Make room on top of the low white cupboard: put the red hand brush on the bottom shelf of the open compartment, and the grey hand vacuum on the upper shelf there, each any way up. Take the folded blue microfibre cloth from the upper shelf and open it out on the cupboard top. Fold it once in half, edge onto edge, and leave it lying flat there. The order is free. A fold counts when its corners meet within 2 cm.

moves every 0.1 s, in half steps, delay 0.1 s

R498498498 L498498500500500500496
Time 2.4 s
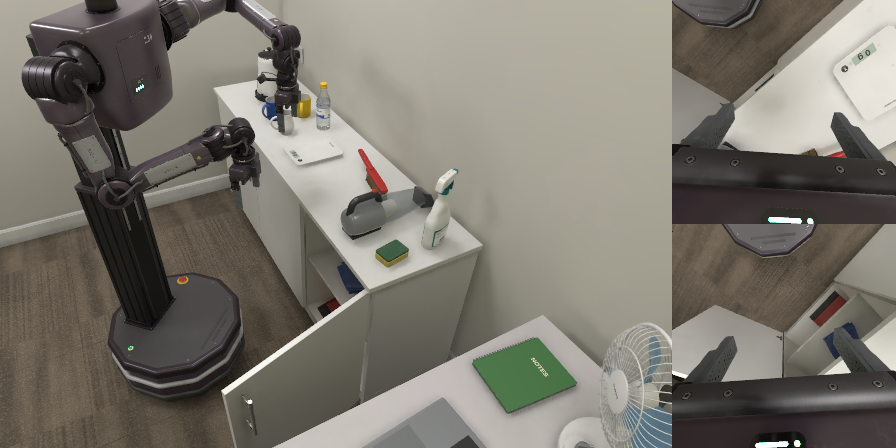C540 R440716544500600500530500596110e360683508 L465699629500600500530500596110e416606679

R500492484498502496500 L508494501498504498500
R502482462493506489500 L526488503495510493489
R505472436490510483500 L547480507491516487500
R508462412486514478500 L565474511488522483482
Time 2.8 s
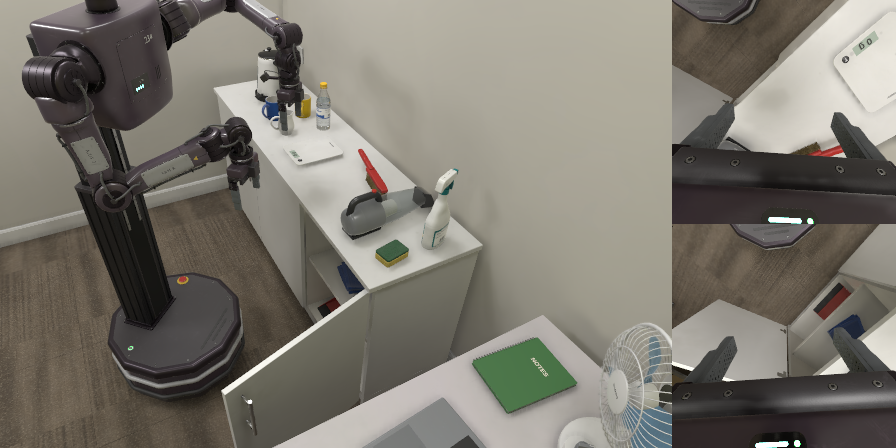C540 R441712536507600495534502594110e359683501 L471696630505600496537502593099e415607679

R509456402485516474500 L575470512488526481500
R511454401483514474500 L577470513488526481493
R511452399483514474500 L577470513486526480500
R511452401483516474500 L575470514486526482493
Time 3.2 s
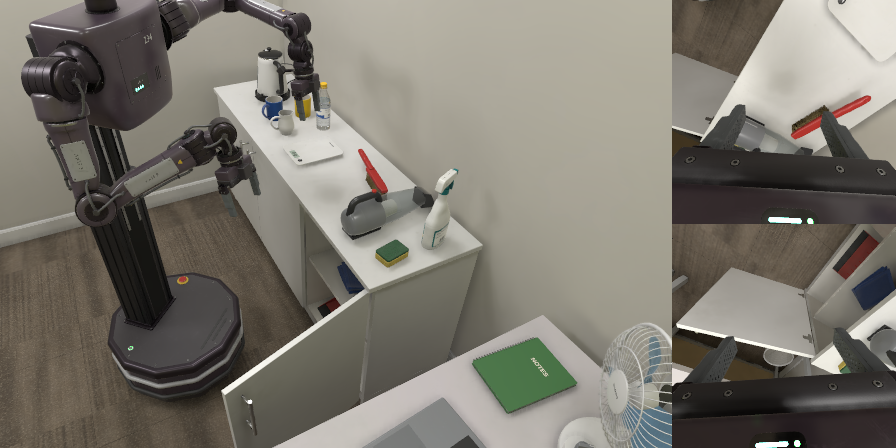C540 R444702514525595481545506589110e355681483 L489690633517597483555505584085e414607680

R509454400483516474500 L575468514486526480500
R509454400483516474500 L573468512486526480495
R509452400483516474500 L571468512488526481500
R507452400485514474500 L571470512488526479497
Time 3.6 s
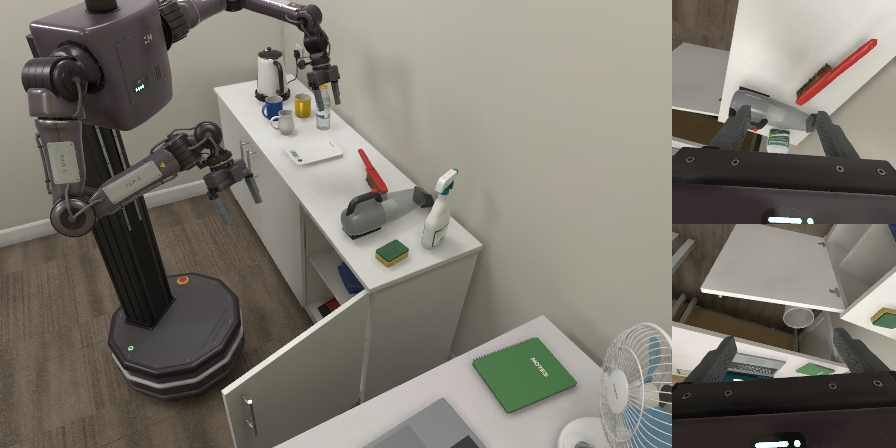C540 R447692492540585465557507582110e352673465 L506684637525592469571504570073e417605678

R507452400485514474500 L565472511488526479500
R507450400483516474500 L557474514488526479500
R507450398483516472500 L553474514490526479500
R507450400483516472500 L547476513490524477500
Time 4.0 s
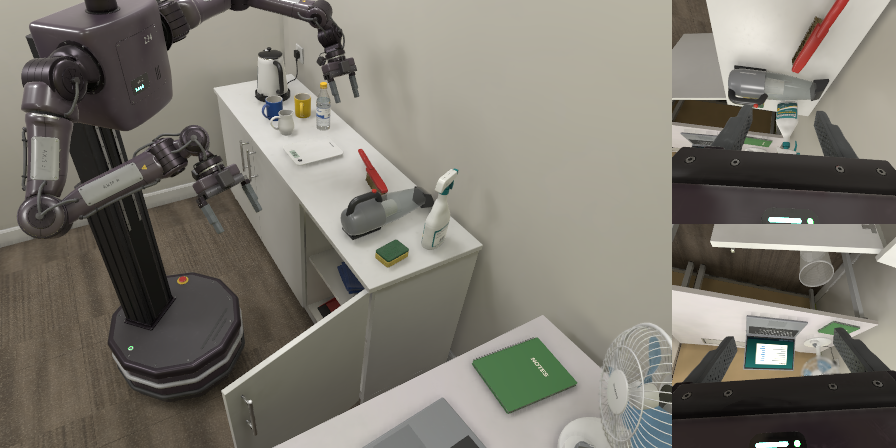C540 R449681470551570450567503574110e346660449 L520678640531584455584497554070e423604674

R504456412485514476500 L545478513490524477500
R501464432488510483500 L543478515490524477500
R501478458493506489500 L543478513490524477500
R498492482 L543480515490524477500
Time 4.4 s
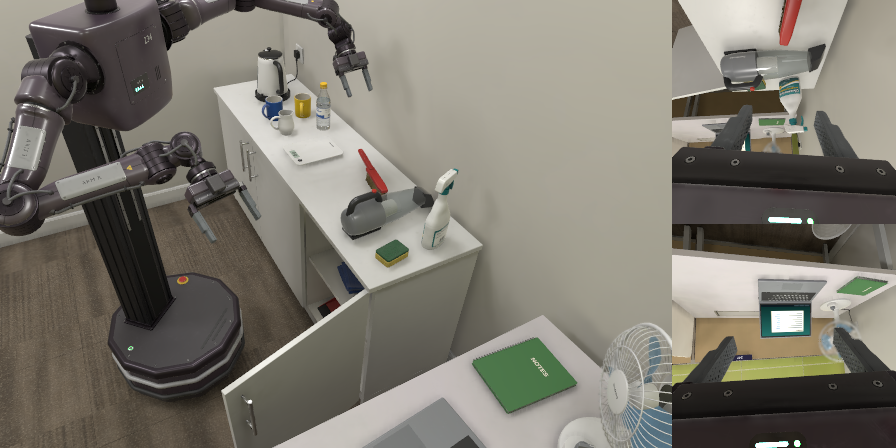C540 R450674456556558441573500568110e343649441 L529674643535575444591487540070e427604672

L537480512492522481500
L529484509494516485500
L516488504495510489500
hold
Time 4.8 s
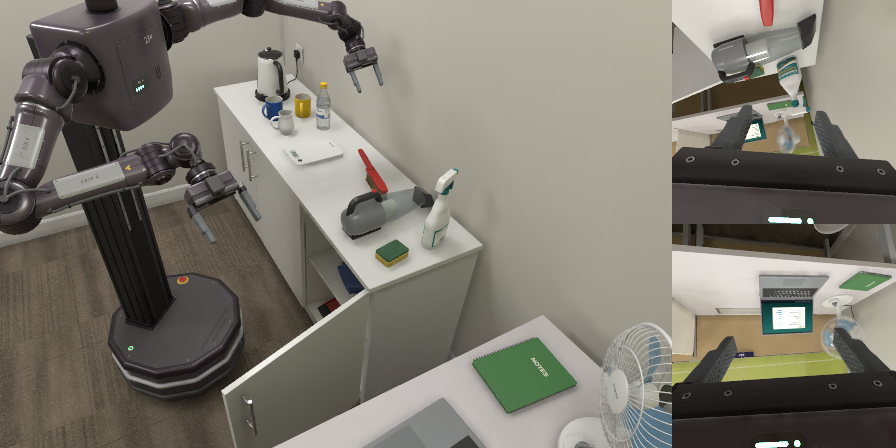C540 R450673455556557440573500568110e342648440 L538671645535567434594476526070e436605664

hold
L496496500
hold
hold
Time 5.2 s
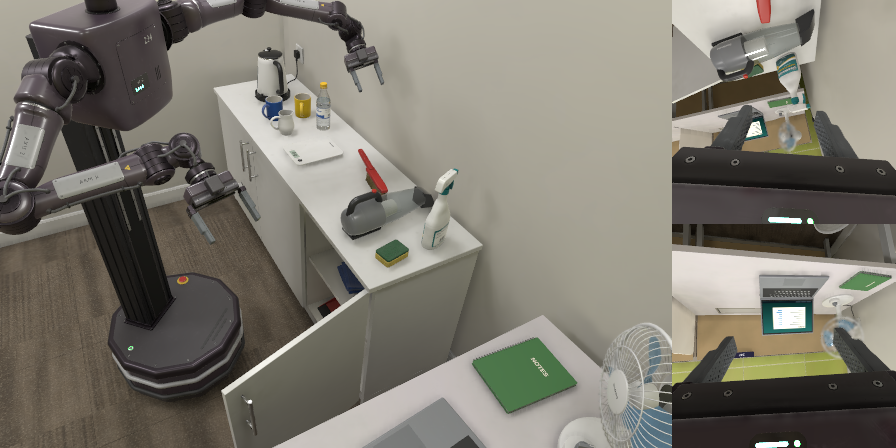C540 R450673455556557440573500568110e342648440 L538671646536566434593476526070e436606664

hold
L494498497
R496498498 L492496495
R494498497 L492494497
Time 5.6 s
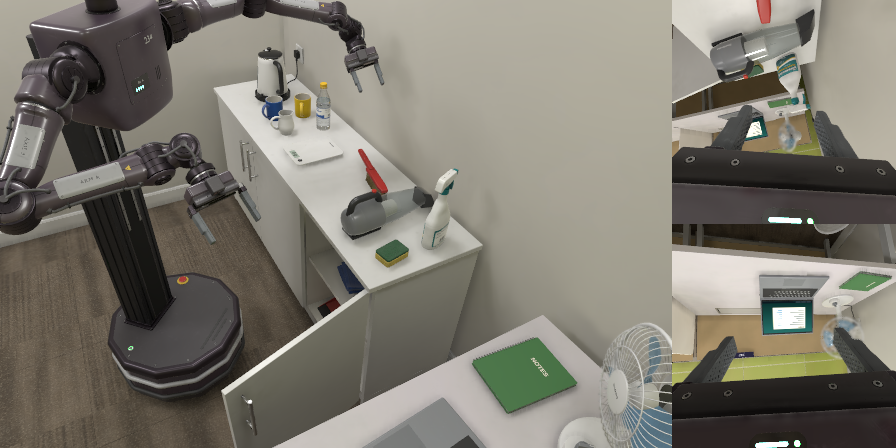C540 R450673455556557440573500568110e342648440 L537671645536566434593476526070e436605664

hold
hold
hold
R498502498
R498506500e506510501 L496504498e502506498
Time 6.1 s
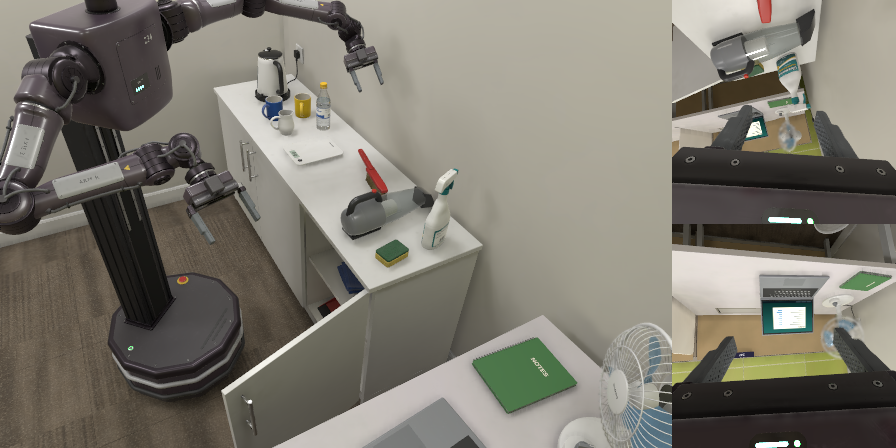C540 R450673455556557440573500568110e342648440 L537671645536566434593476526070e435605664

R496514500e504520502 L496514498e502514498
R496524498e504530502 L496522498e504526496
R498532498e504538502 L496528498e505536494
R498538498e504542502 L496536498e505542494
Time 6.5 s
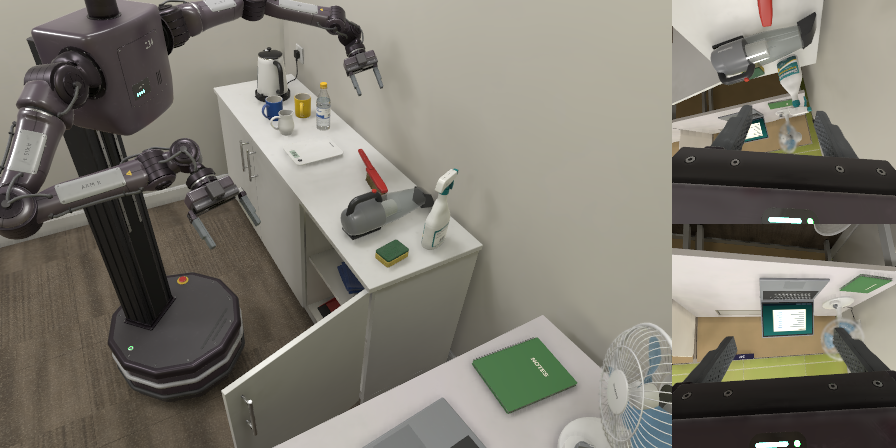C540 R450679455556557440573500568110e342653440 L537676645536566434593476526070e435610665

R496546500e504540500 L498544500e505546494
R496550500e504540498 L496548500e507548495
R498546498e504542500 L496544498e505546494
R498540498e504544502 L496538498e505542494
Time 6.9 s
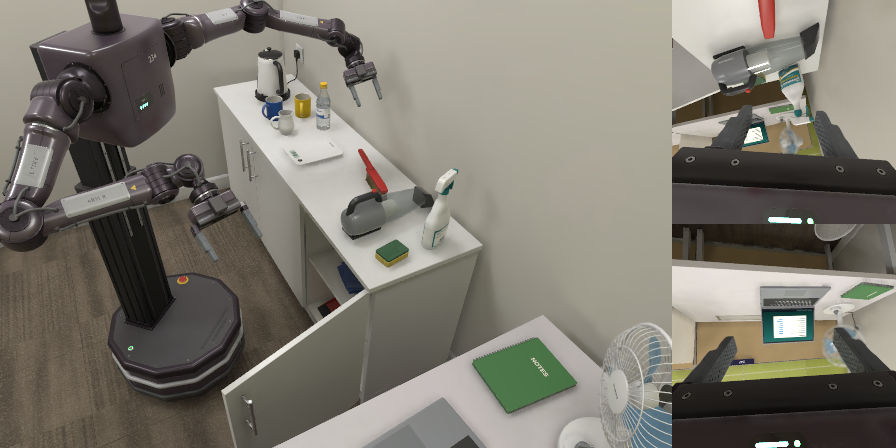C540 R450689455556557440573500568110e342661439 L537687645536566434593476526070e435620664

R496538500e504544502 L496536498e505542494
R496540500e502546502 L496536500e505542494
R496538500e502546504 L496536500e504542496
R496540500e504544502 L496536498e505542494
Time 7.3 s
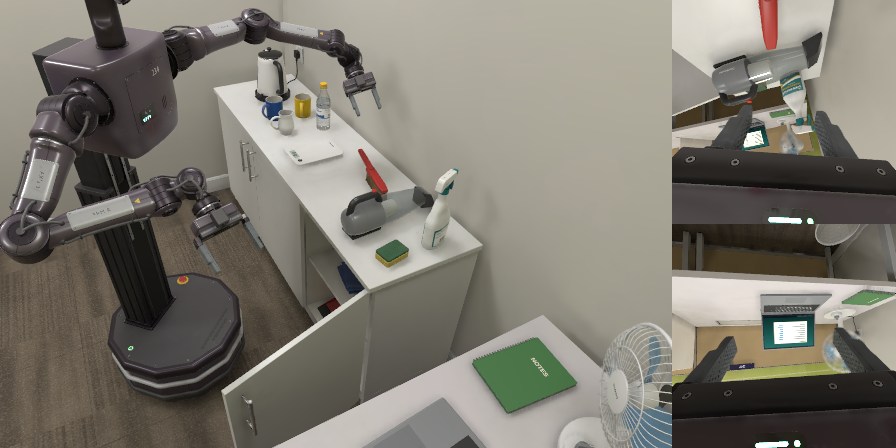C540 R450698455556557440573500568110e342670439 L537696645536566434593476526070e435629664

R498542500e504544500 L496540498e505544494
R498540498e504546502 L498538498e505542494
R498540498e502546502 L498538498e505542494
R496538500e502546502 L496536498e504542496
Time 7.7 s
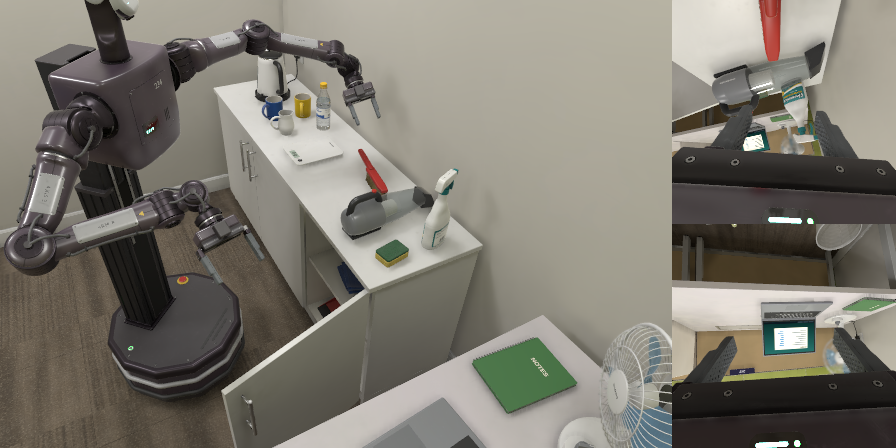C540 R450708455556557440573500568110e342679439 L537705645536566434593476526070e435638664

R496540500e504546502 L496538500e504544496
R498540500e502548504 L496536500e504544496
R498540498e502544502 L496536500e505542494
R496538498e504542502 L496536498e504540496
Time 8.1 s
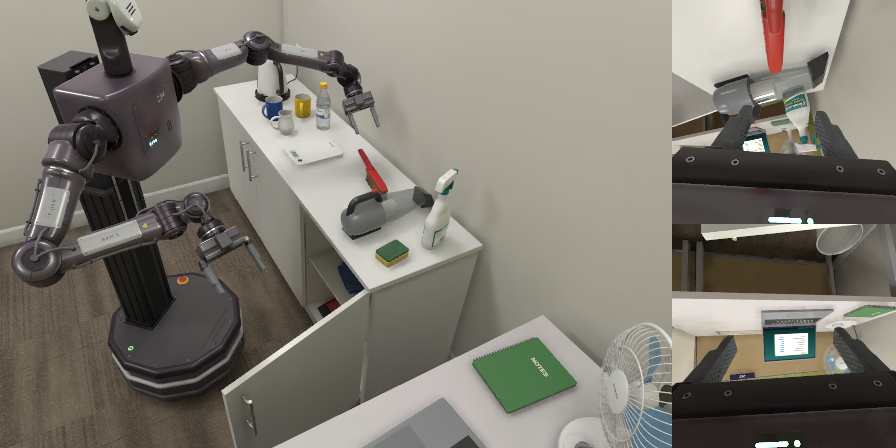C540 R450717455556558440573500568110e342688439 L537714645536566434593476526070e435647664

R498538498e504544502 L496538498e504542496
R498540500e504544502 L498536500e505542494
R496538500e502544502 L498536500e505542494
R496540500e502544502 L496538498e504544496
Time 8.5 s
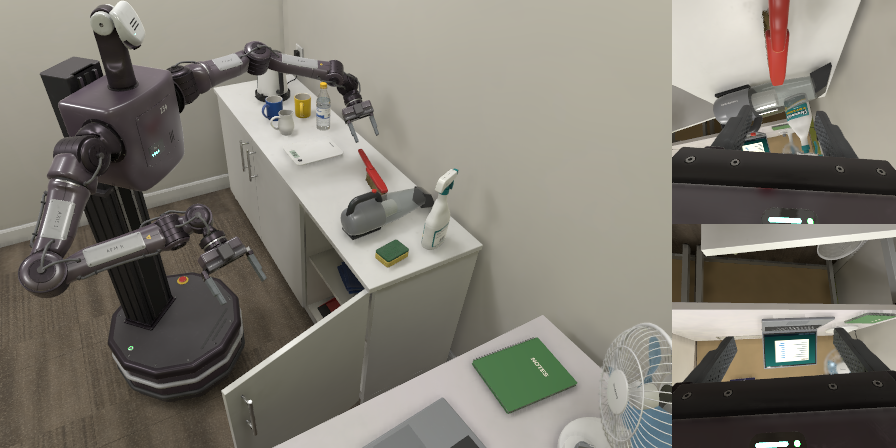C540 R450725455556557440573500568110e342697439 L537723645536566434593476526070e435656664

R498540500e504546502 L496538498e504544496
R498538498e504546502 L496538500e504542496
R498540500e502546502 L498538498e504542496
R498540500e502546502 L498536498e504542496
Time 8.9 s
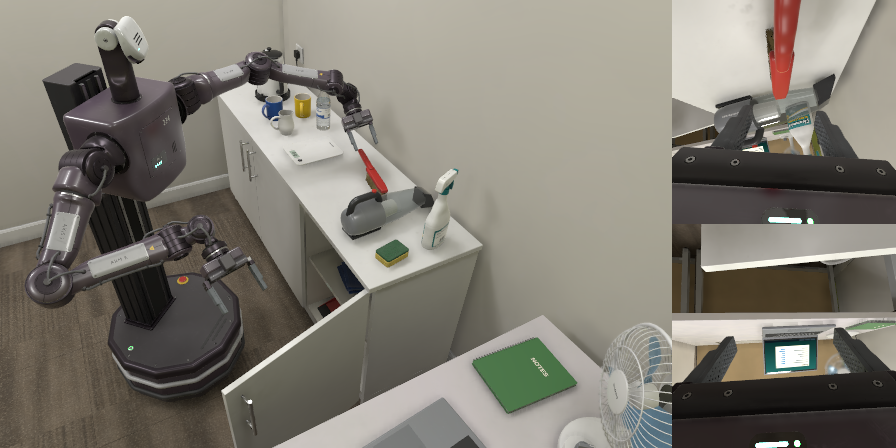C540 R450733455556557440573500568110e342704439 L537731645536566434593476526070e435663664

R498536498e502548504 L496532498e504542496
R496530498e501550506 L496528500e502538496
R496522500e501544506 L496520500e502530496
R498514500e502526504 L498510498e504518496
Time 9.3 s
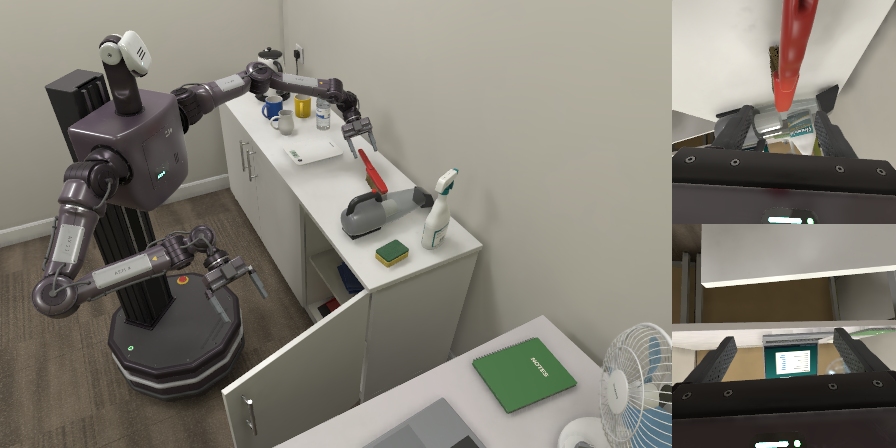C540 R450741455556558440573500568110e342714440 L537739645536566434593476526070e435672664

Re504510502 L498504498e504508496
Le504502496
L496498500
hold
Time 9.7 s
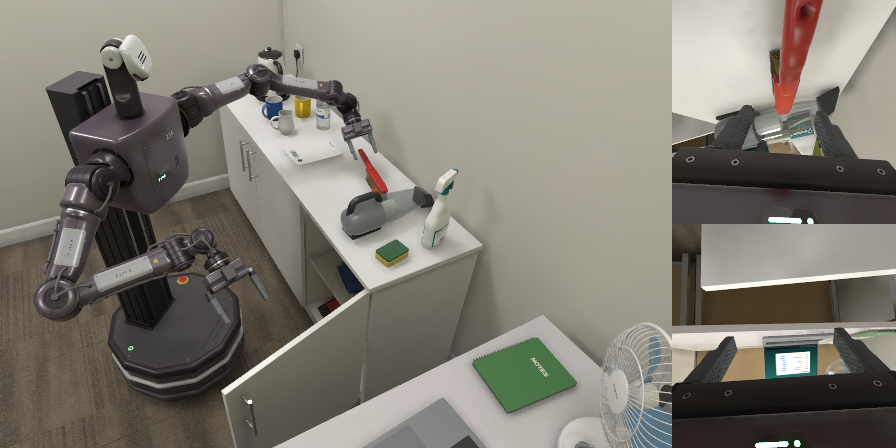C540 R450742455556557440573500568110e342717440 L537739645536566434593476526070e435674664

hold
L501508494502500500500
L505518489504498500500
L510526483504496500500
L512532481504496502500
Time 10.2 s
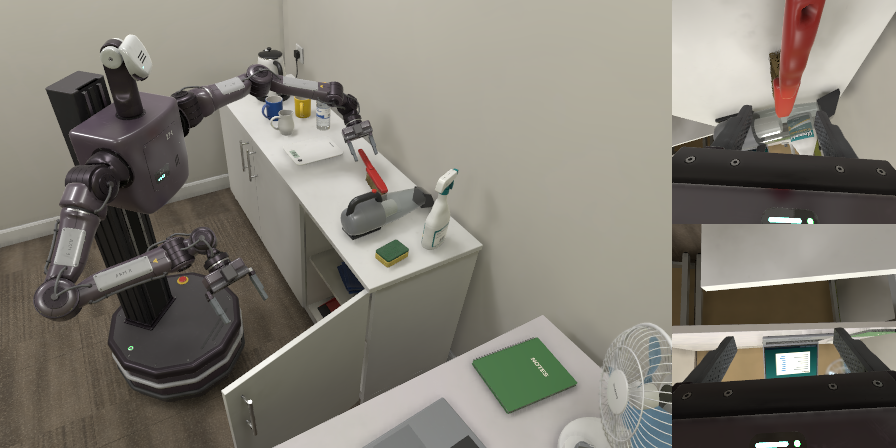C540 R450742455556557440573500568110e342717440 L538742644536568436593476527070e436675663

L514534479506496503500
L513536477506496503500
L512536479506496503500
L512534479506498503500
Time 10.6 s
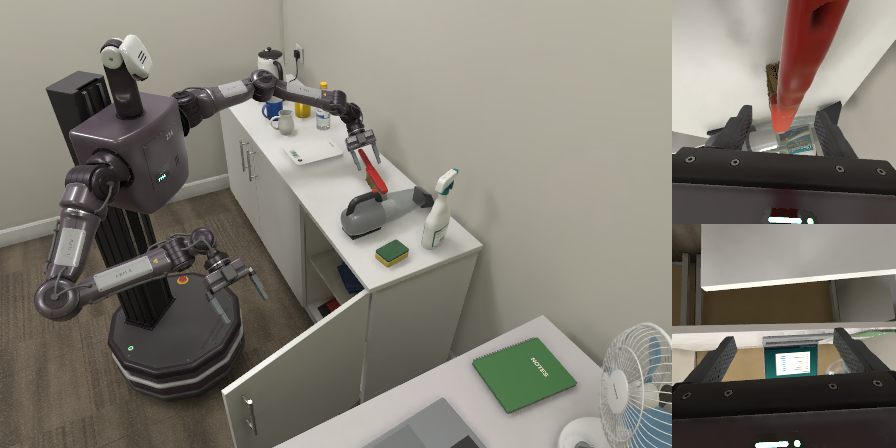C540 R450742455556557440573500568110e342717440 L542751639536571439593477529070e441679659

L510528483506498503500
L507520487504496500500
hold
L496500498
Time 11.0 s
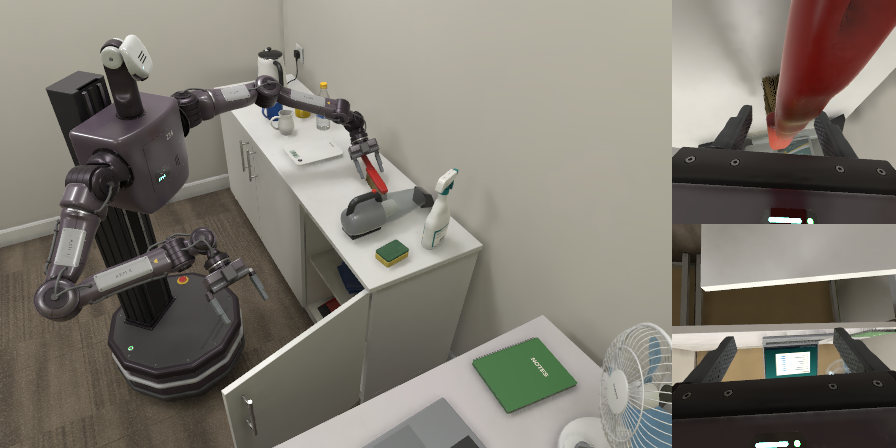C540 R450742455556557440573500568110e342717440 L545757636536573443593477530070e443681655

hold
L498498498500500500460
L498498498500500500460
L496498498500500500460
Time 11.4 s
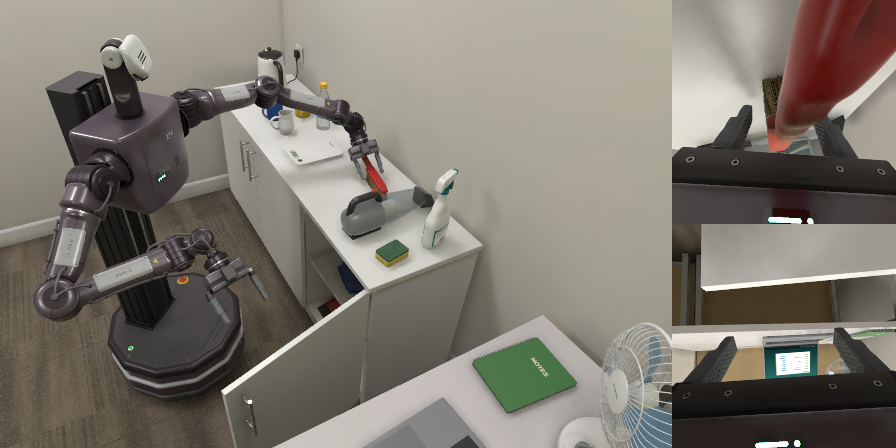C540 R450742455556557440573500568110e342717440 L545757636537573443593477530070e443681655

L496496500
hold
L498498500502500500460
L496498498502500500460
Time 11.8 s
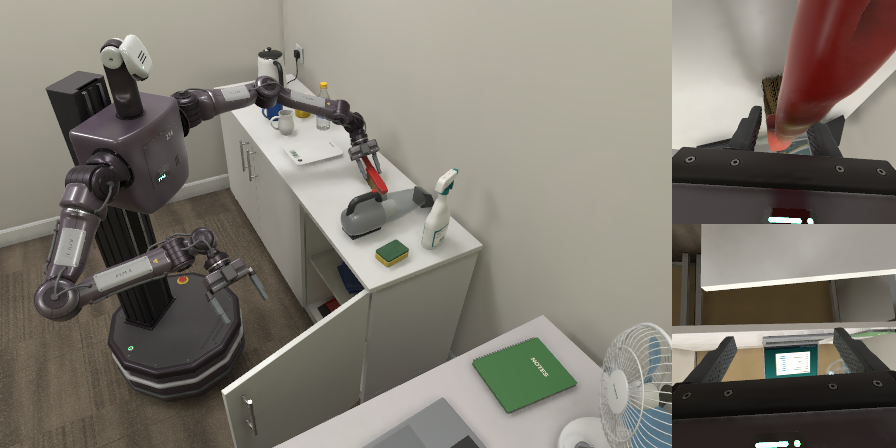C540 R450742455556557440573500568110e342717440 L544757636537573443593477530038e443681655

L496498498500500500490
L496494500500500500490
L485472504500500500490
L475448509
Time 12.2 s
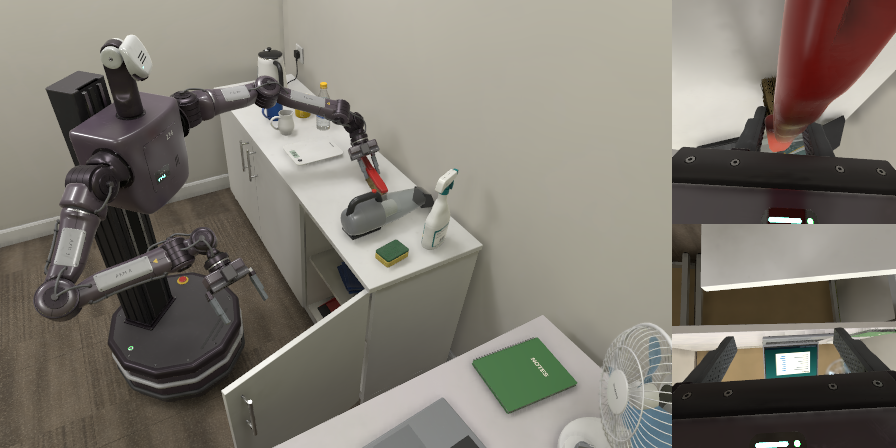C540 R450742455556557440573500568110e342717440 L544756636536574443593478530038e442679657

L469436511
L467434510
L469436511
L471442509
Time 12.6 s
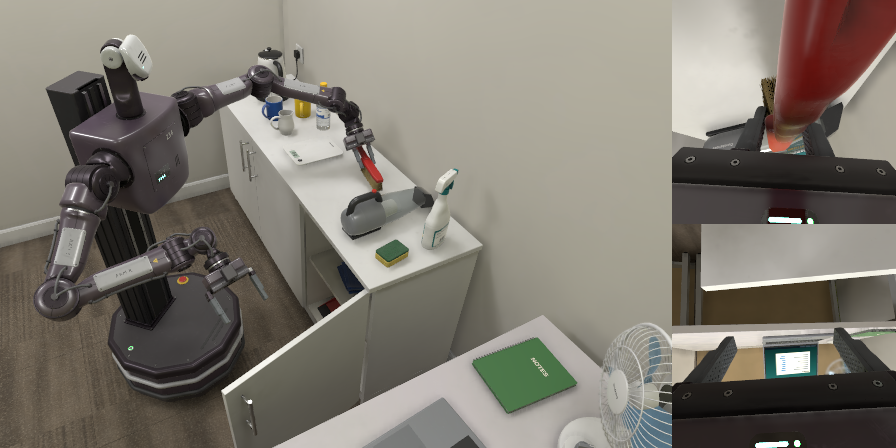C540 R450742455556557440573500568110e342717440 L538743639537574443593477530038e434672665

L481464506
L492486501
hold
hold
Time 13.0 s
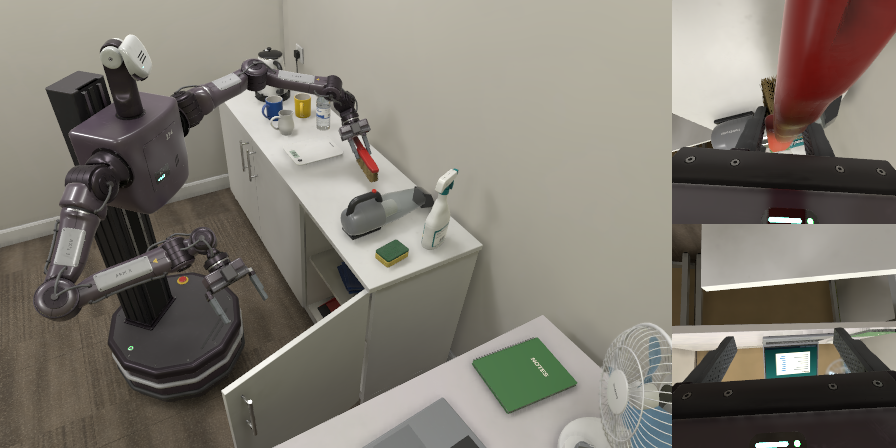C540 R450742455556557440573500568110e342717440 L535737640536574443593478530038e432670667

hold
hold
L498494500
L498494500
hold
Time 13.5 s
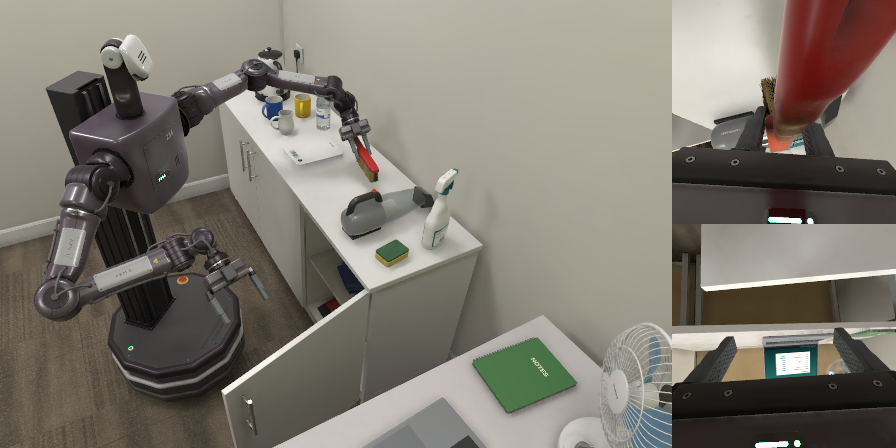C540 R450742455556557440573500568110e342717440 L535737640536574443593477530038e432670667

hold
L478494483496502498500
L455496467490502497500
L433496452486500496500
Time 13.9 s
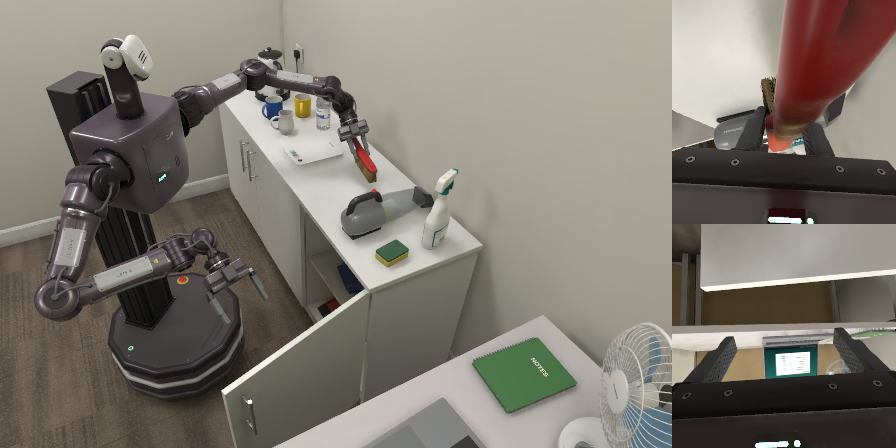C540 R450742455556558440573500568110e342717440 L532737638536572441593477530038e430671669

L418496441484500496500
L413496434482502496500
L411498434482504496500
L413500434482502498500
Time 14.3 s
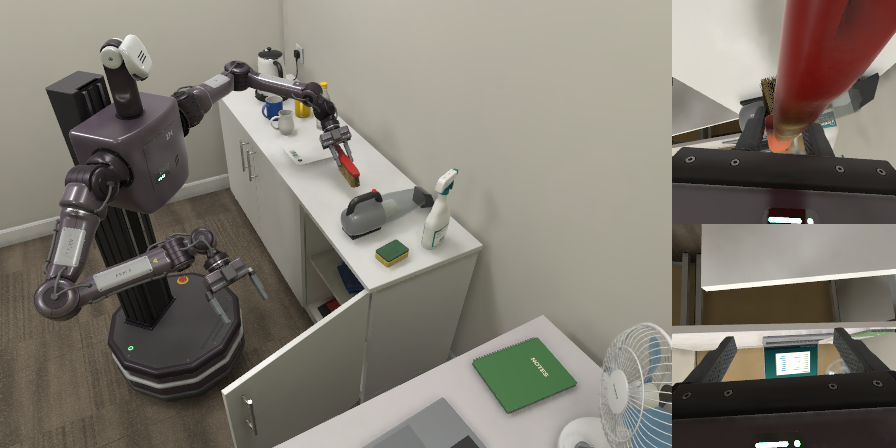C540 R450742455556557440573500568110e342717440 L512738623538563432592478532038e410679681

L413498434482502498500
L413498434482502496500
L415500432484500496500
L424506427486496496500e453524507
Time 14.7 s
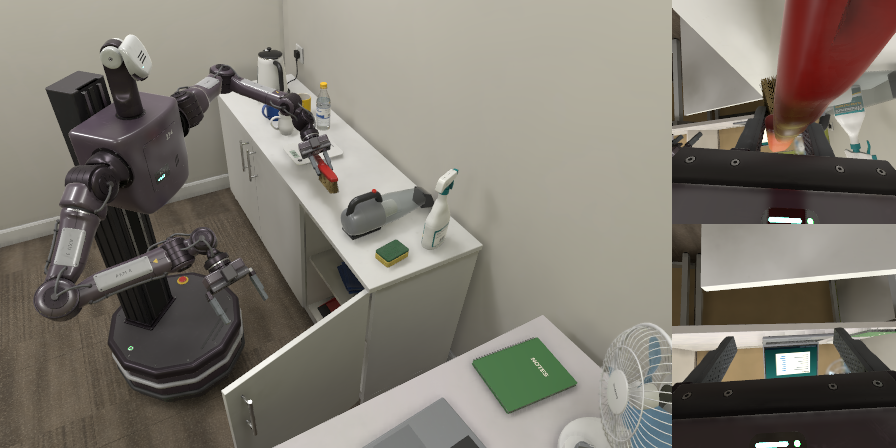C540 R450742455556557440573500568110e342717440 L496738611539554426592480534038e398682685

L434512420488492497500e465516504
L451518414490486497500e500494500
L463530411494482499500e537476496
L480534407498476502500e574474488
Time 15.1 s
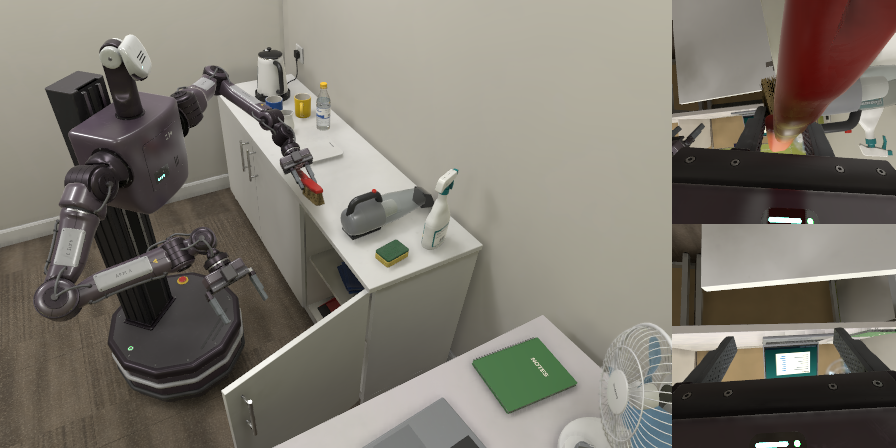C540 R450742455556557440573500568110e342717440 L484742593547548426588481544038e391685686

L490538406500472502500
L496538407500472500500
L496538407502472500500e629512440
L496540407502472502500e629528422
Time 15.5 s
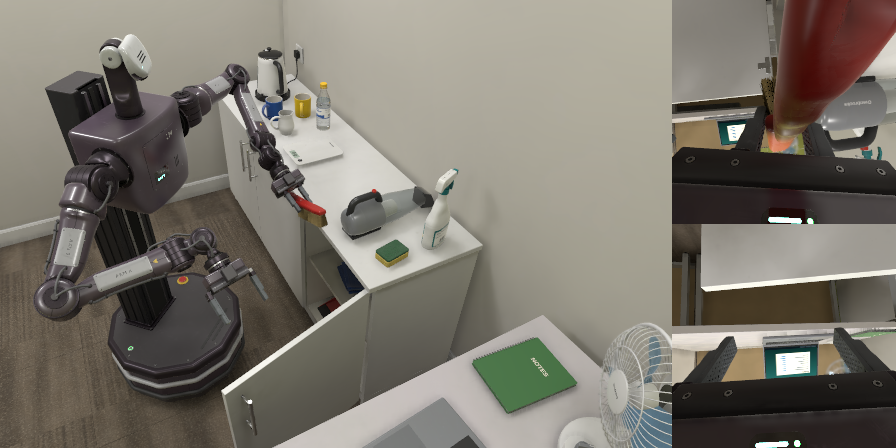C540 R450742454556557440573500568110e342717440 L482751570563549439575483564038e419682677

L494540407502472502500e626538401
L496538407502472500500
L496538407502472500500
L494540407502472500500
